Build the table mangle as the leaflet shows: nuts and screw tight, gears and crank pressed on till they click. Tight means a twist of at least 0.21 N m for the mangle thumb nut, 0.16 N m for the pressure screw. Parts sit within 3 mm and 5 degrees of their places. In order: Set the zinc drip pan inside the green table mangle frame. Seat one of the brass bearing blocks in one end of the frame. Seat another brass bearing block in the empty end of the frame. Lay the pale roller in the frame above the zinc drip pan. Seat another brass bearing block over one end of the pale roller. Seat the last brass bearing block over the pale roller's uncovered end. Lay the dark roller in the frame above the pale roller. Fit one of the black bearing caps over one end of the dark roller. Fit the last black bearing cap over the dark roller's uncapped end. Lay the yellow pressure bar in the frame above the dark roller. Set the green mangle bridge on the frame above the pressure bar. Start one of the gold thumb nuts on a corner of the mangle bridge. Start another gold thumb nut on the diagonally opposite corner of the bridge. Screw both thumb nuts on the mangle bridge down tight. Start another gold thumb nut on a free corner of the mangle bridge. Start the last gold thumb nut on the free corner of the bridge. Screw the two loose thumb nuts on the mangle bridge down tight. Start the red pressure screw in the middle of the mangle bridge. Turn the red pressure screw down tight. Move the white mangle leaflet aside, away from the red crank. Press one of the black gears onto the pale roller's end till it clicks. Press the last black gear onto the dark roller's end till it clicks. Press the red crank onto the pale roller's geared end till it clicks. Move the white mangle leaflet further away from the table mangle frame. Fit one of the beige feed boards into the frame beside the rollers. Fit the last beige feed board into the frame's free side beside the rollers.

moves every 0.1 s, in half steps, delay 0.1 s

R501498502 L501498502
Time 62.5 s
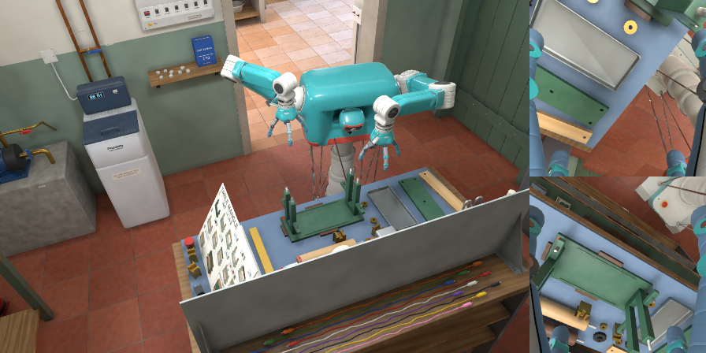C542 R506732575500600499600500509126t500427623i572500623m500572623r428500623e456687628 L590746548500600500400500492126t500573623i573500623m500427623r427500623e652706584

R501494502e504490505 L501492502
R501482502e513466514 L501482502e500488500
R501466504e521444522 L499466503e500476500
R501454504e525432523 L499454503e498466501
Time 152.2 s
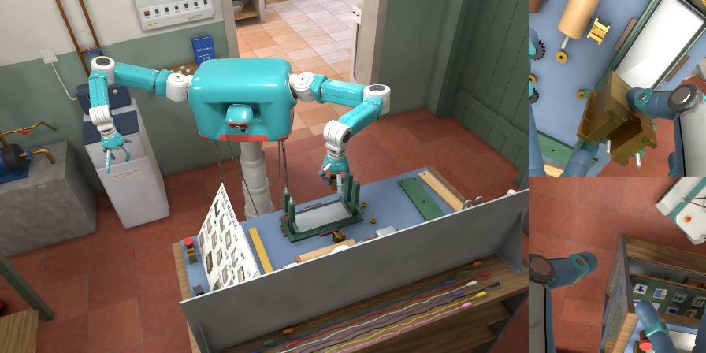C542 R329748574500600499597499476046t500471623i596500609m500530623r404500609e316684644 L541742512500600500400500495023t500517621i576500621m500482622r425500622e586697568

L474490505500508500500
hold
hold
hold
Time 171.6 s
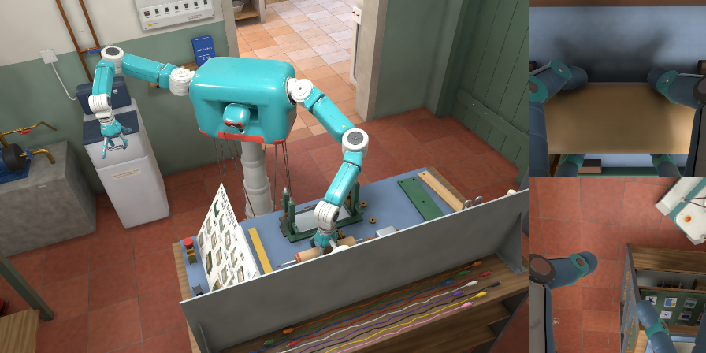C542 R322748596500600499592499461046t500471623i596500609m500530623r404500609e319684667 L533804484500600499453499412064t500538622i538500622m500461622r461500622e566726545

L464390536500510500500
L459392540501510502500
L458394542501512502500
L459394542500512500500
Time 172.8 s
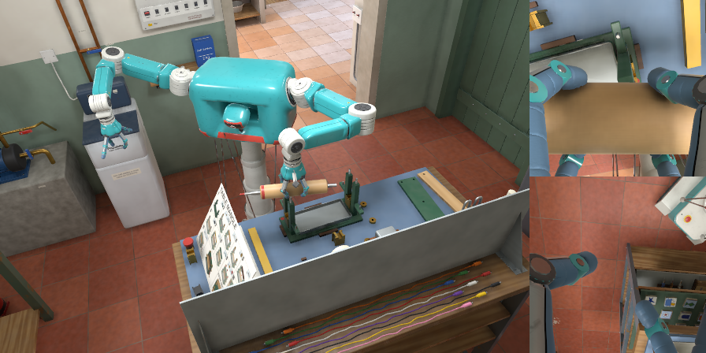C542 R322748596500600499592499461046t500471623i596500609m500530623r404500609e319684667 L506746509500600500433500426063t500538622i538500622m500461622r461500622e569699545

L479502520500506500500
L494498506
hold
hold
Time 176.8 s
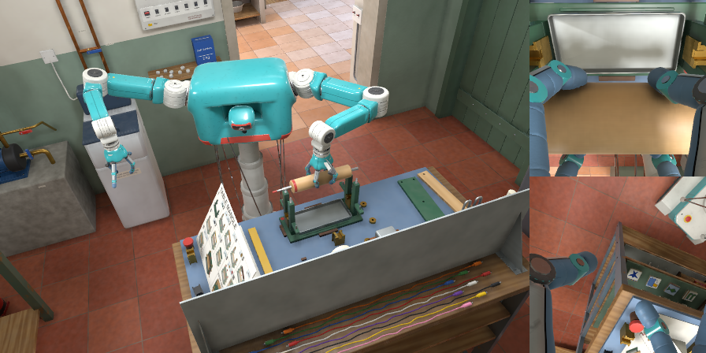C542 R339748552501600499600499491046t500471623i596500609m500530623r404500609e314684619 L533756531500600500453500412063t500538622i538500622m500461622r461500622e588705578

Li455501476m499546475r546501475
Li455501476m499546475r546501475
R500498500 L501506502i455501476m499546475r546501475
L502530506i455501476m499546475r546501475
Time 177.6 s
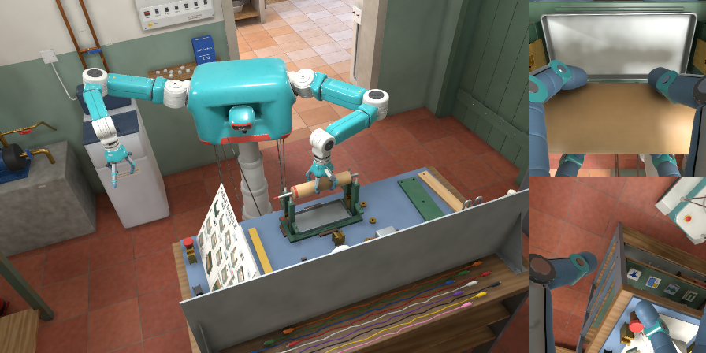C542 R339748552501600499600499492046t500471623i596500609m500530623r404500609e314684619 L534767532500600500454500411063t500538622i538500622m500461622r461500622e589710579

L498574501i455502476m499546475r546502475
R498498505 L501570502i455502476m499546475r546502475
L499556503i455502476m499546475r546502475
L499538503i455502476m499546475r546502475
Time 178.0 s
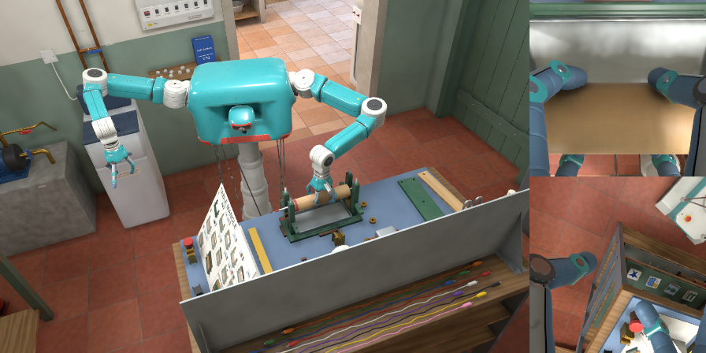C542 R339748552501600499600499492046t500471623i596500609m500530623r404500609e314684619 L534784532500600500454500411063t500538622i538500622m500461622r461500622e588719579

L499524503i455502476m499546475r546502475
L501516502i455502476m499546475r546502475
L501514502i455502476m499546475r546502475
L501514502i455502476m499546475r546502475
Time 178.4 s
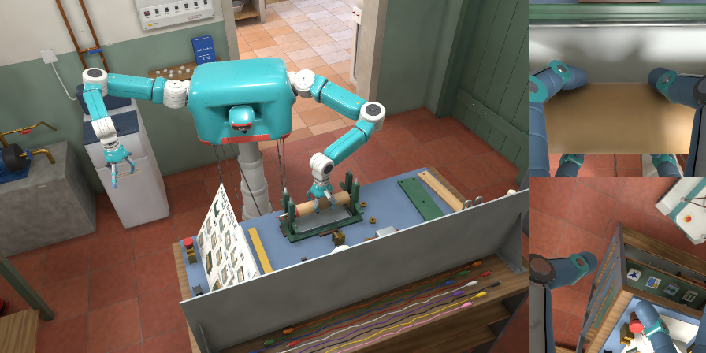C542 R338748552501600499600499492046t500471623i596500609m500530623r404500609e314684619 L534792532500600500454500411063t500538622i538500622m500461622r461500622e587723579

L499510503i455502476m499546475r546502475
Li455502476m499546475r546502475
Li455502476m499545475r546502475
Li455502477m499545475r546502475
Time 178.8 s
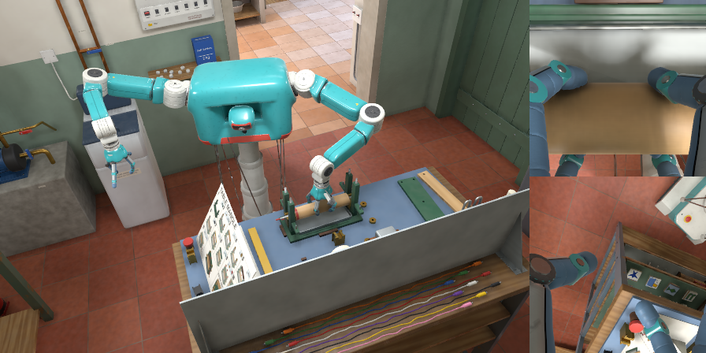C542 R338748552501600499600499492046t500471623i596500609m500530623r404500609e314684619 L534795532500600500454500411063t500538622i538500622m500461622r461500622e587724579

Li455502477m499545475r546502475
L501500502t500471490i461502485m499540483r539502484
Lt500485499i483502498m499525494r519502497
Lt500507505i520501504m499499505r482501504
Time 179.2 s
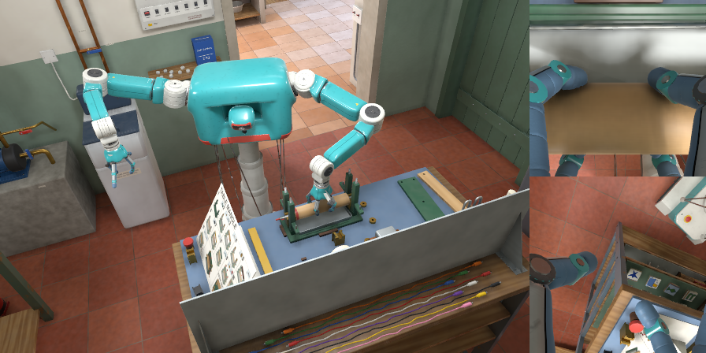C542 R338748552501600499600499492046t500471623i596500609m500530623r404500609e314684619 L533795532500600500454500411063t500538622i538500622m500461622r461500622e587724579

Lt500529502i550500492m500476503r450500492
Lt500533499i551500488m500468500r448500488
Lt500525497i536500486r459500483
R501496502 Lt500511497i514500492m500483496
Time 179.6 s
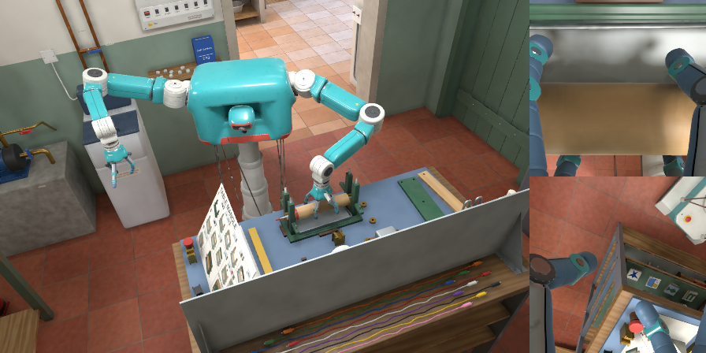C542 R339748552501600499600499492046t500471623i596500609m500530623r404500609e314684619 L534795532500600500454500411104t500561626i576500622m500444627r423500622e587724579

Lt500504499i510500493
Lt500502499i507500494r496500496
hold
L501484502
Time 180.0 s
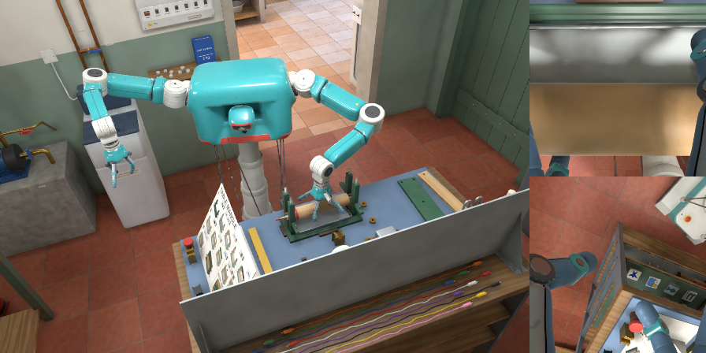C542 R339747552501600499600499492046t500471623i596500609m500530623r404500609e314684619 L534795532500600500454500411126t500573623i594500610m500428623r405500610e587724579

L501462502i503500497
L498434501
L498410501i503500497
L501396497500496500500t500491500m500509500e506446498
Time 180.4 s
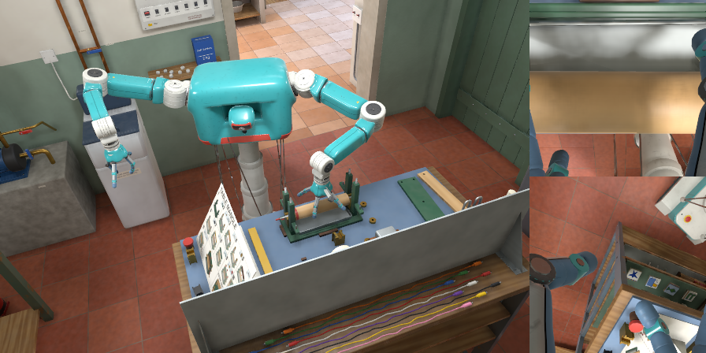C542 R339747552501600499600499492046t500471623i596500609m500530623r404500609e314684619 L534790532500600500454500411126t500573623i593500611m500427623r404500608e588721579

L505394490500490500500t500487500i503500497m500512500e503442497
L515426469500476500500t500488500m500512500
L529486439500454500500t500491500m500511500
L538536421500440500500t500493500m500511500
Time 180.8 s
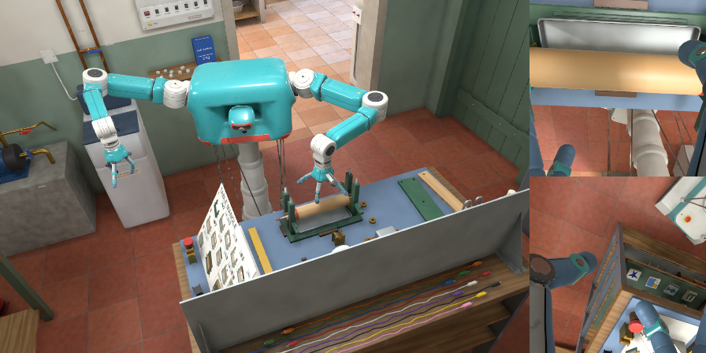C542 R339748552501600499600499492046t500471623i596500609m500530623r404500609e314684619 L535768529500600500462500408110t500561623i592500612m500438623r404500608e588710578

L538562421500440500500m500511500
L534568429500444500500t500495500m500511500
L532568434500448500500t500494500m500511500
L528560446499456498500t500493500m500512500
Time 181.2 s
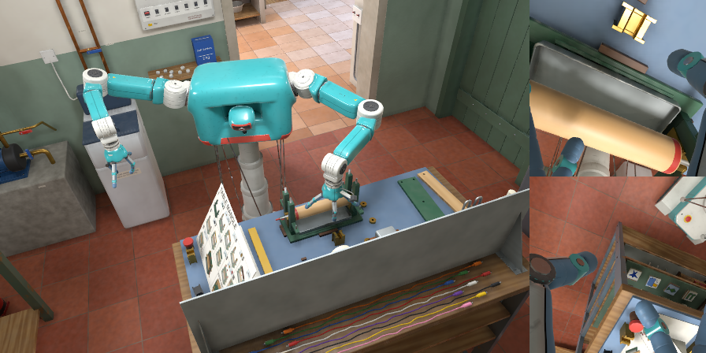C542 R339747552501600499600499492046t500471623i596500609m500530623r404500609e314684619 L543779512500600500504500400091t500554623i592500612m500450623r404500608e582717573

L522546459497468499500t500492500m500512500
L512526475497480499500t500492500m500512500
L506508492t500492500m500511500
Lt500490500m500506500
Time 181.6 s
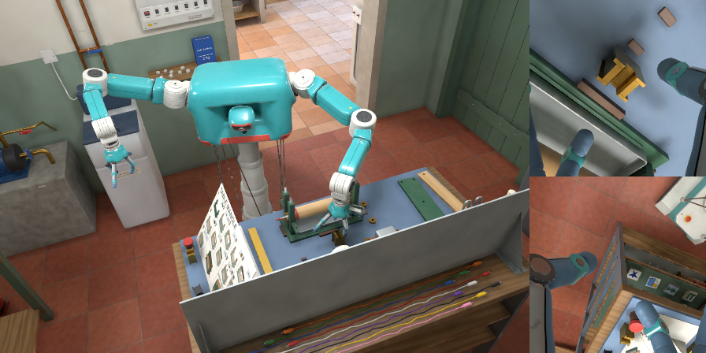C542 R339747552501600499600499492046t500471623i596500609m500530623r404500609e314684619 L547790502500600500530500404069t500545623i592500612m500463624r404500608e576723568

Lt500488500m500504500
Lt500496500m500503499
Lt500490497i503500498m500517494r501500502
Lt500496500i504500497m500501500r499500500
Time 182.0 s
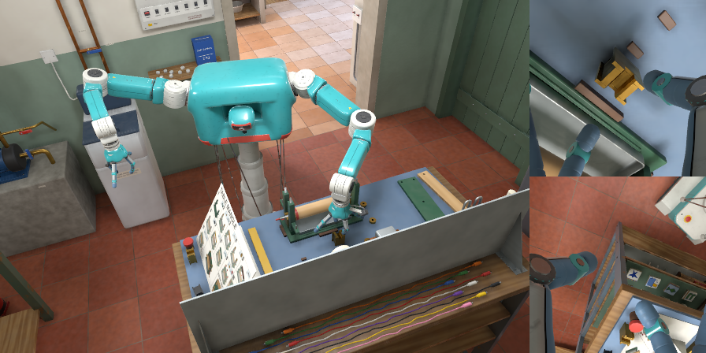C542 R339747552501600499600499492046t500471623i596500609m500530623r404500609e314684619 L548790502500600500530500405050t500534623i592500612m500470623r404500608e576723568

L500508500t500490497i503500498m500511496r502500502
L500526500t500500501i502500498m500492502r500500499
L498540501501500502500t500501501
L498546501r497500497
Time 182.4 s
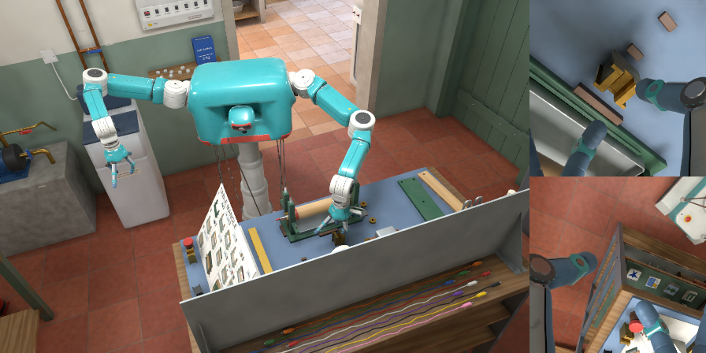C542 R339747552501600499600499492046t500471623i596500609m500530623r404500609e314684619 L548793502500600500530500405034t500526621i595500610m500479621r406500610e575725568

L498544501r497500497
L499540503
L501536502
L501532502
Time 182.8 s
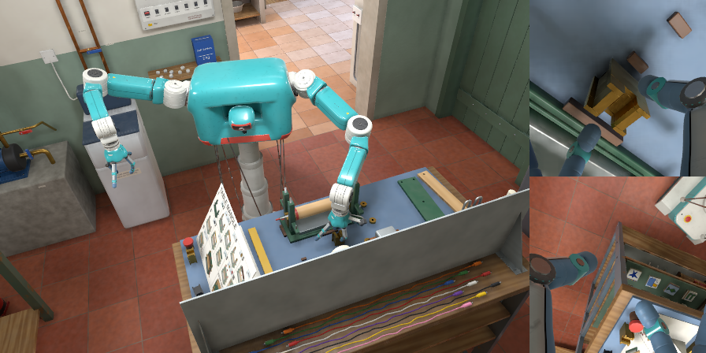C542 R339747552501600499600499492046t500471623i596500609m500530623r404500609e314684619 L547803502500600500530501405045t500529623i596500609m500471623r407500611e573730567

L500522500
L501510502
hold
hold
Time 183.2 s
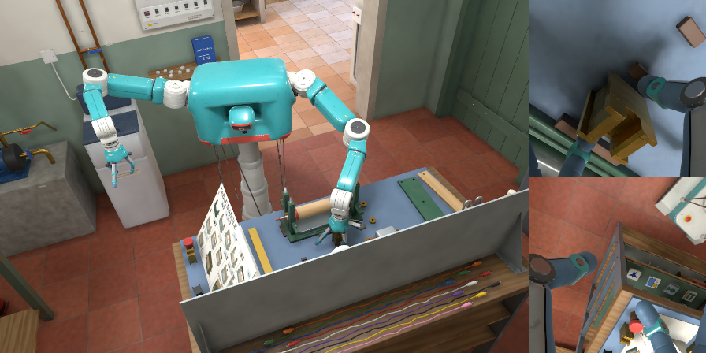C542 R339747552501600499600499492046t500471623i596500609m500530623r404500609e314684619 L547808502500600500530501405045t500529623i596500609m500471623r407500611e571732567

Lt500491500m500507501r497500497
Lt500488500m500511501
Lt500488500m500511500
Lt500495498m500507497
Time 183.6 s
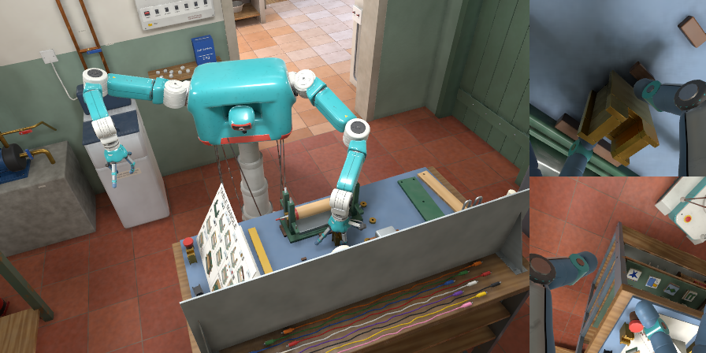C542 R339747552501600499600499492046t500471623i596500609m500530623r404500609e314684619 L547809502500600500530500405039t500525623i596500609m500473623r407500611e571733567

Lt500486492i497500503m500520489r498500499
Lt500476484i495500504m500533476r501500501
Lt500470478i495500504m500540466r504500503
Lt500470478i495500504m500540465r506500504
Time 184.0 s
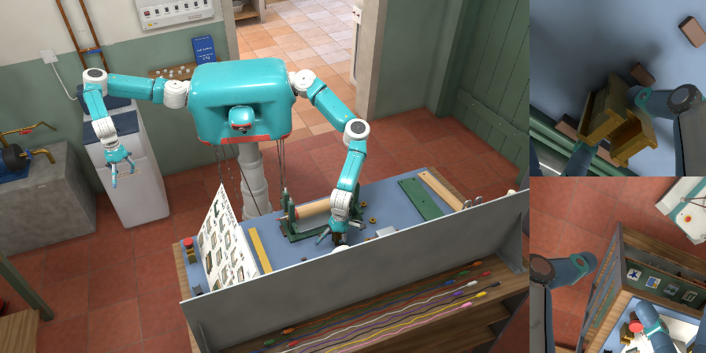C542 R339747552501600499600499492046t500471623i596500609m500530623r404500609e314684619 L547809502500600500530501405024t500518622i594500610m500481622r407500611e571733567

Lt500470478i495500504m500541465r506500504
Li495500504r506500504
Li494500504r506500504
Li494500504r506500503
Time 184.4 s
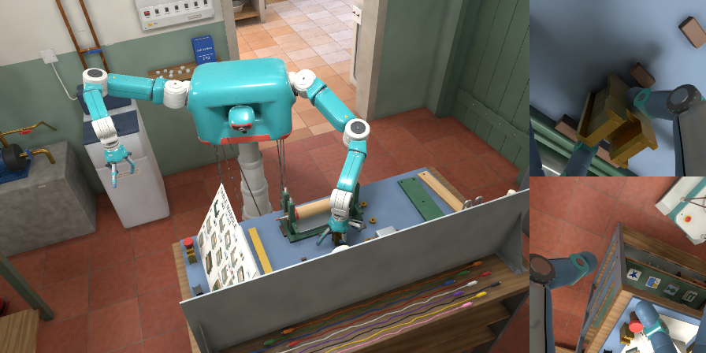C542 R339747552501600499600499492046t500471623i596500609m500530623r404500609e314684619 L547809502500600500530501405023t500517622i588500615m500481622r414500616e571733567

Lr506500503
Li496500502
Lr505500503
L498492501
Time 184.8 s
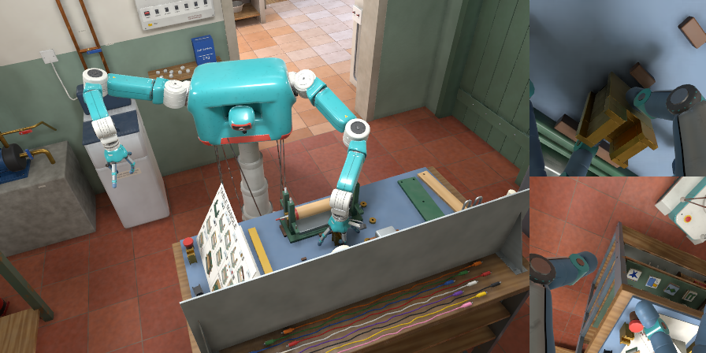C542 R339747552501600499600499492046t500471623i596500609m500530623r404500609e314684619 L547809502500600500530500405023t500517622i583500619m500481622r420500620e571733567

Li497500502
L498492501i496500502
hold
L501494502
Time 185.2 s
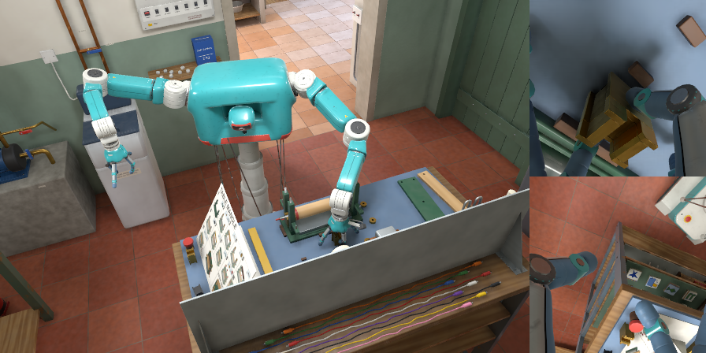C542 R339747552501600499600499492046t500471623i596500609m500530623r404500609e314684619 L547808502500600500530500405023t500517622i579500620m500481622r424500622e571732567

L501490502
L501470502i499500500r499500499
L497444503498502501500
L489414506498512501500
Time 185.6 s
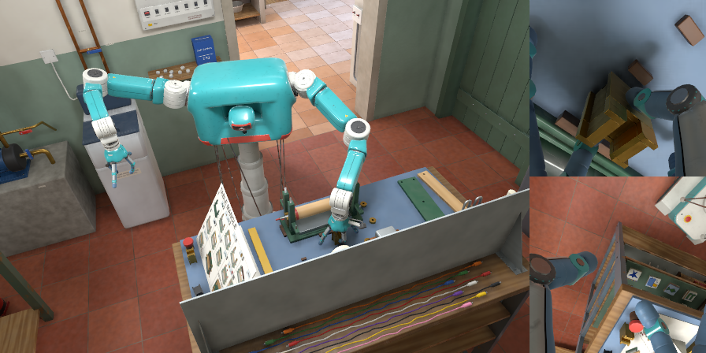C542 R339747552501600499600499492046t500471623i596500609m500530623r404500609e314684619 L547806502500600500530500405023t500517622i576500622m500481622r424500622e571731567

L482396510500520500500i499500500r501500500
L477386512500526500500
L475386513500530500500
L473384514500532500500
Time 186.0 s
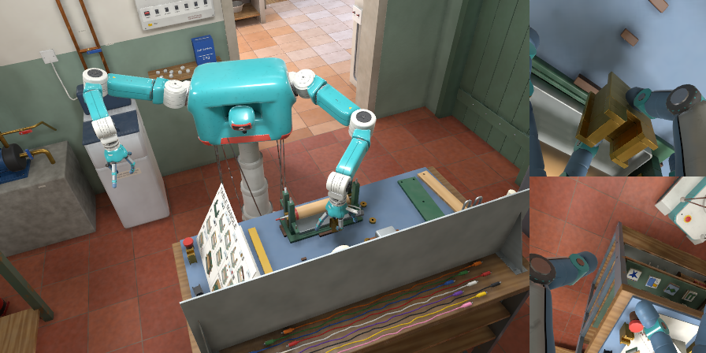C542 R339747552501600499600499492046t500471623i596500609m500530623r404500609e314684619 L544787503500600500517500402023t500517622i575500622m500481622r425500622e576721568

L469386515502534499500
L456392520502544499500
L445402525500556500500
L430424531500568500500
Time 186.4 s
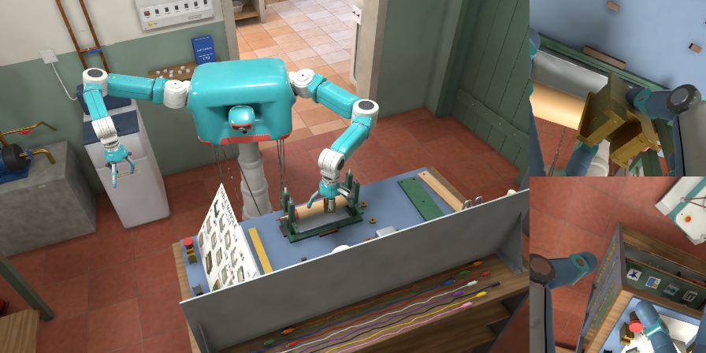C542 R339747552500600499600499492046t500471623i596500609m500530623r404500609e314684619 L537763506500600500490500401023t500517622i575500622m500481622r425500622e577710567

L419444535500576500500
L414468539500580500500
L414484539500580500500
L416494538500576500500
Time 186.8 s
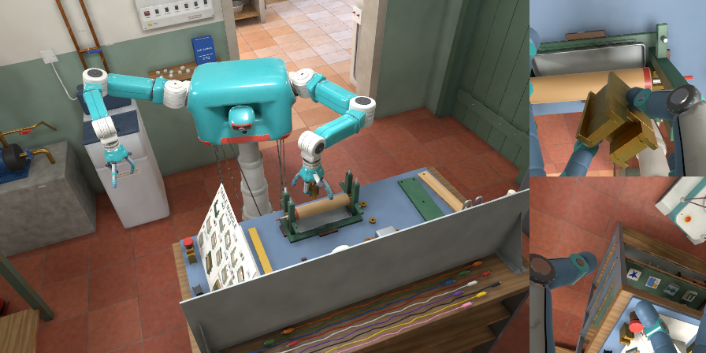C542 R339748552501600499600499492046t500471623i596500609m500530623r404500609e314684619 L520751513500600500439500421023t500517622i575500622m500481622r425500622e572705564

L421494536500570500500
L438496528500556500500
L457496522503540501500
L479496512501522502500
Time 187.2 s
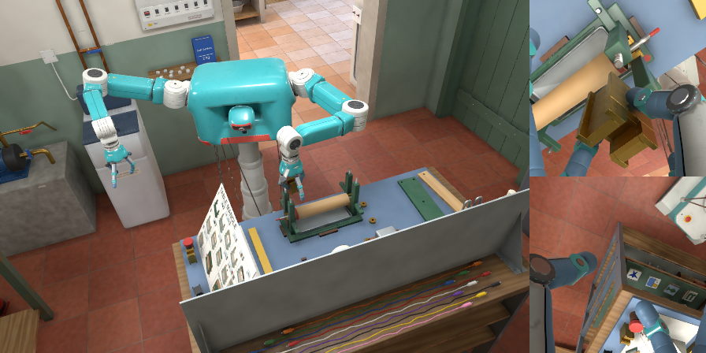C542 R339748552501600499600499492046t500471623i596500609m500530623r404500609e314684619 L504751520500600500408500461023t500517622i575500622m500481622r425500622e565706559

L493494505
L499494503500500500500
hold
L501500502t500472480m500538469
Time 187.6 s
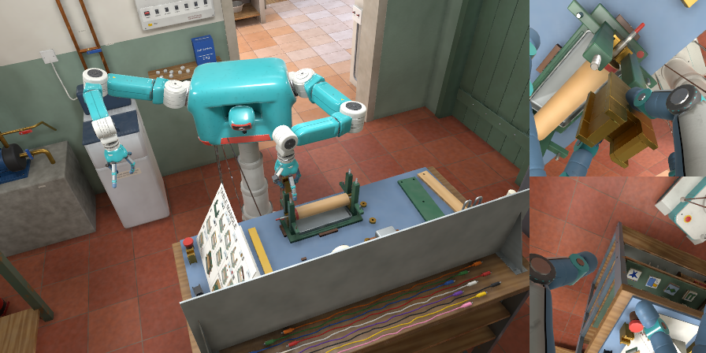C542 R339747552501600499600499492046t500471623i596500609m500530623r404500609e314684619 L501751522500600500404500470023t500517622i575500622m500481622r425500622e563706558

L500518500t500477485m500533477
L500538500t500480488m500529481
L500538500502500499500t500482490m500526485
L500528500t500484492m500524487
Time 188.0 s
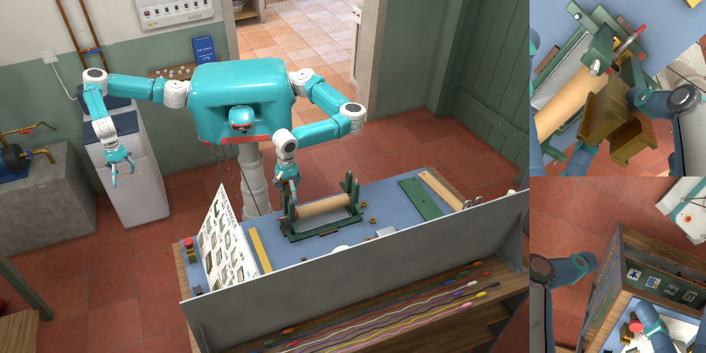C542 R339747552501600499600499492046t500471623i596500609m500530623r404500609e314684619 L501756521500600500405500470023t500517622i575500622m500481622r425500622e563708558

L498520501t500485492m500522488
L499522503t500486493m500521489
L501526502t500486493m500520490
L501530502t500487493m500519490
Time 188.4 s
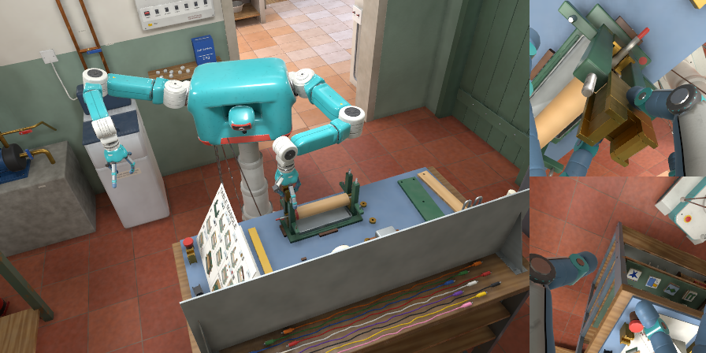C542 R339747552501600499600499492046t500471623i596500609m500530623r404500609e314684619 L501762521500600502405500470024t500518622i575500622m500481622r425500622e563712558

L501520502
Lt500487494m500518491
hold
Lt500488494
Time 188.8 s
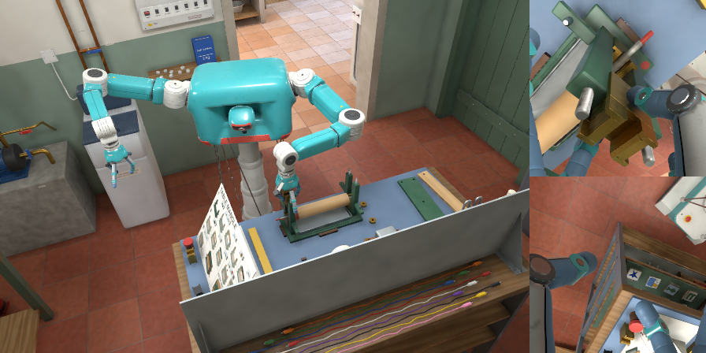C542 R339747552501600499600499492046t500471623i596500609m500530623r404500609e314684619 L501768521500600502405500470024t500518622i575500622m500481622r425500622e563715558

hold
hold
hold
L501496502
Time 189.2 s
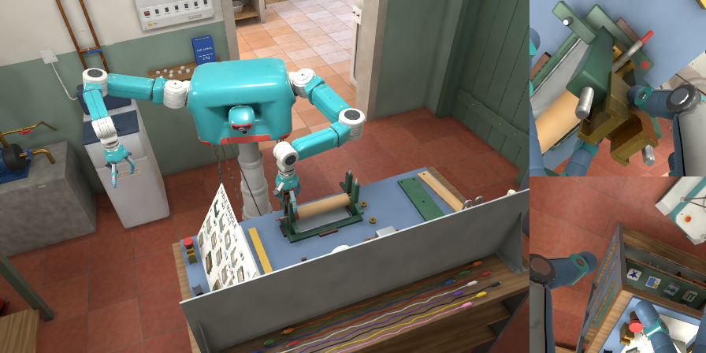C542 R339747552501600499600499492046t500471623i596500609m500530623r404500609e314684619 L501767521500600501405500470024t500518623i575500622m500481622r425500622e563714558

hold
hold
hold
L492508501
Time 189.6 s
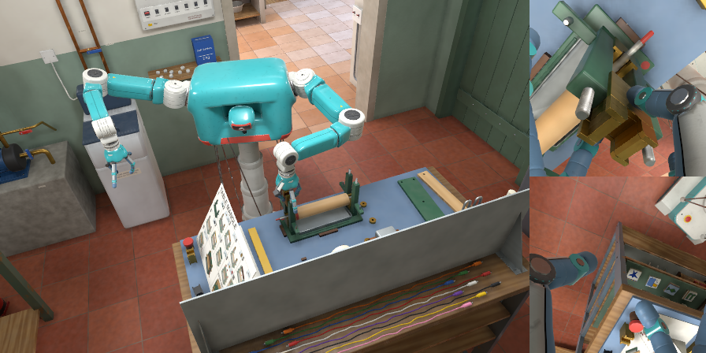C542 R339747552501600499600499492046t500471623i596500609m500530623r404500609e314684619 L501768521500600501405500470024t500518623i575500622m500481622r425500622e563715558

L484520497
L480518496
L475510496t500493496m500515493
L475506496t500499500m500507498
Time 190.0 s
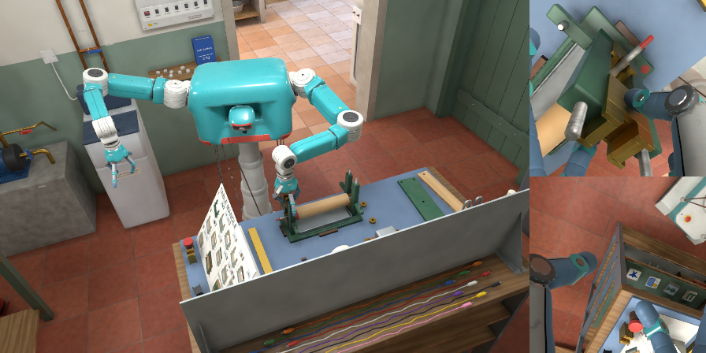C542 R339747552500600499600500492046t500471623i596500609m500530623r404500609e314684619 L500771521501600502405501470024t500515621i575500622m500477623r425500622e561716558

L477504495497500503500t500505502m500504499
L485500499495500510500t500508503m500505498
L492500503492500520500t500505501m500510497
L499498503491500529500t500504501m500511497
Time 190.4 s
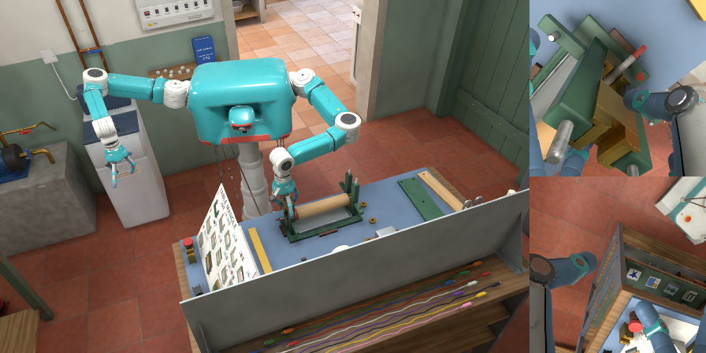C542 R339747552501600499600499492046t500471623i596500609m500530623r404500609e314684619 L497773520498600500405499470037t500516622i575500622m500466626r425500622e560718557

L503494503489502536500t500507501i505500498m500508497r495500498
L504494505488502538500t500508501i511500494m500508496r489500494
L501494504488500538500t500507501i515500492m500509496r488500494
L501494504487500536500t500507500i514500492m500507496r489500493
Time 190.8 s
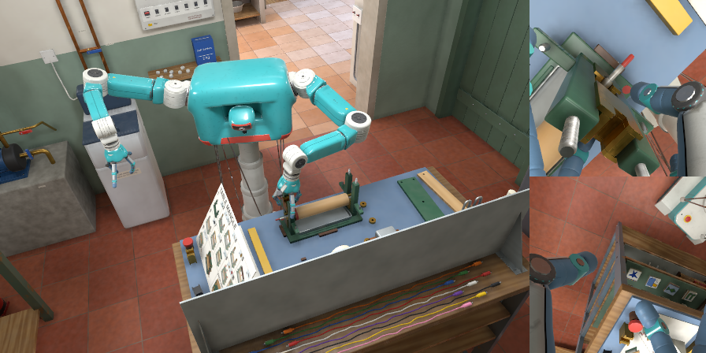C542 R339747552501600499600499492046t500471623i596500609m500530623r404500609e314684619 L498773520475597493408474471045t500524623i579500620m500466625r421500620e571722564

L506498504489500536500t500507500i511500492m500502498r489500493
L508500506489500536500i506500495m500496501r491500493
L508500506489500536500m500495502
L508502506488500534500i502500498r496500497
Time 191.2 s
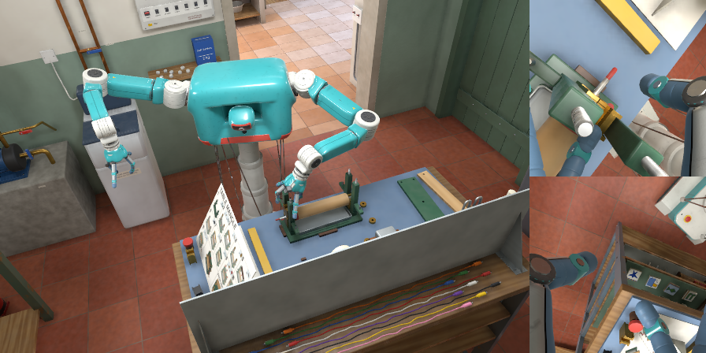C542 R339747552501600499600499492046t500471623i596500609m500530623r404500609e314684619 L498772520451586485418448474047t500532623i592500612m500471622r408500612e581728574

L510506505490500533500
L510510505492500530500m500499500r499500499
L510512503492500526500i502500498
L505512502495500515500
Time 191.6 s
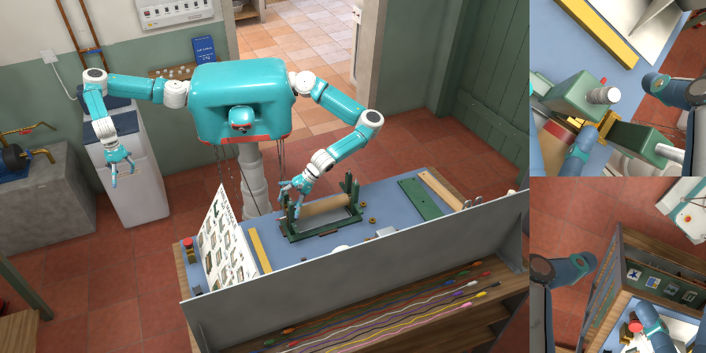C542 R339747552501600499600499492046t500471623i596500609m500530623r404500609e314684619 L499773521432570479433428479051t500533623i591500613m500468623r404500609e587735584

L503514501498500505500r498500498
L501514502i504500497
L501514502m500497501
L499514503m500494502
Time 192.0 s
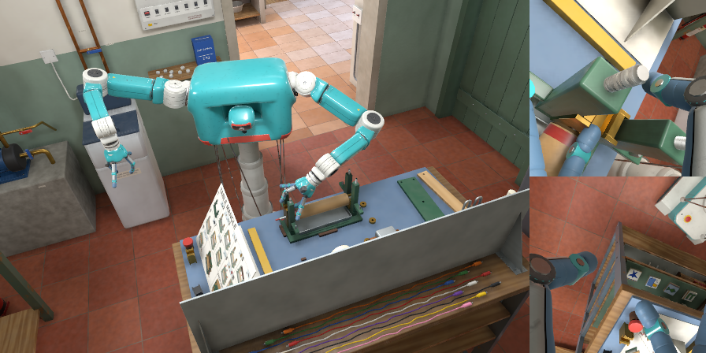C542 R339747552501600499600499492046t500471623i596500609m500530623r404500609e314684619 L500776521427564477439423481048t500533623i590500614m500472622r406500610e588738587

L499512503i503500497m500491503
Li503500497m500488503
L496508501i503500497m500486504
Li502500498m500483504
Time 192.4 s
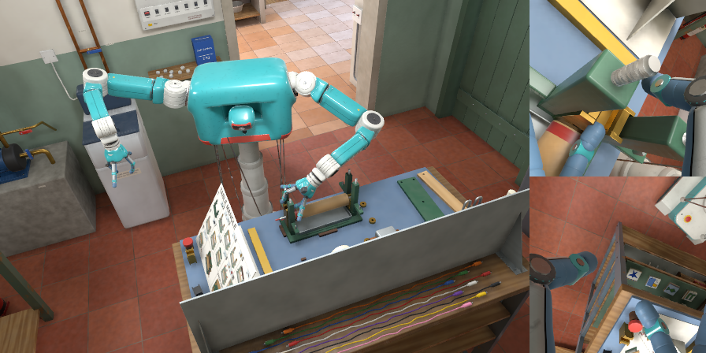C542 R339747552501600499600499492046t500471623i596500609m500530623r404500609e314684619 L501777521427564477438424481043t500533623i593500612m500476620r405500610e588739588

Lm500481504
R501500496 L501506502m500480505
R508508474500494500500 L520496508501500497500i504500496m500478505
R518518449500488500500 L541480515505500490500m500477504
